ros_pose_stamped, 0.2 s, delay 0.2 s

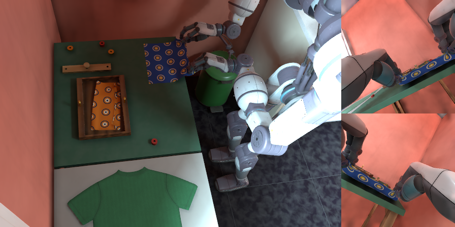R 334 -438 56, 82 1 -57, 57 -1 82, 0, tips 18 48 153, 30 59 154, 4 59 154. L 332 -252 57, 82 0 -58, -58 0 -82, 0, tips 20 -50 153, 31 -62 155, 6 -60 153. Base. Camera 724 698 1349, -17 -48 -86, -98 16 11
right_pose: {position: {x: 0.3343, y: -0.4384, z: 0.0559}, orientation: {x: 0.629, y: 0.625, z: 0.330, w: 0.324}}
right_gripper: {position: 0.0000}
right_thumb: {thumb_x: 0.0184, thumb_y: 0.0484, thumb_z: 0.1529}
right_index: {index_x: 0.0303, index_y: 0.0592, index_z: 0.1539}
right_middle: {middle_x: 0.0035, middle_y: 0.0595, middle_z: 0.1539}
left_pose: {position: {x: 0.3315, y: -0.2518, z: 0.0566}, orientation: {x: -0.628, y: 0.628, z: -0.326, w: 0.326}}
left_gripper: {position: 0.0000}
left_thumb: {thumb_x: 0.0202, thumb_y: -0.0501, thumb_z: 0.1531}
left_index: {index_x: 0.0311, index_y: -0.0625, index_z: 0.1549}
left_middle: {middle_x: 0.0064, middle_y: -0.0599, middle_z: 0.1534}
base: {forward: 0.0000, left: 0.0000, turn_left: 0.000}

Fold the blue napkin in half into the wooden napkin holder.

right_pose: {position: {x: 0.3533, y: -0.4378, z: 0.1098}, orientation: {x: 0.633, y: 0.630, z: 0.320, w: 0.316}}
right_thumb: {thumb_x: 0.0260, thumb_y: 0.0851, thumb_z: 0.1359}
right_index: {index_x: 0.0278, index_y: 0.0357, index_z: 0.1419}
right_middle: {middle_x: 0.0066, middle_y: 0.0485, middle_z: 0.1477}
left_pose: {position: {x: 0.3524, y: -0.2502, z: 0.1117}, orientation: {x: -0.632, y: 0.632, z: -0.317, w: 0.317}}
left_thumb: {thumb_x: 0.0265, thumb_y: -0.0875, thumb_z: 0.1345}
left_index: {index_x: 0.0283, index_y: -0.0358, index_z: 0.1416}
left_middle: {middle_x: 0.0069, middle_y: -0.0483, middle_z: 0.1468}
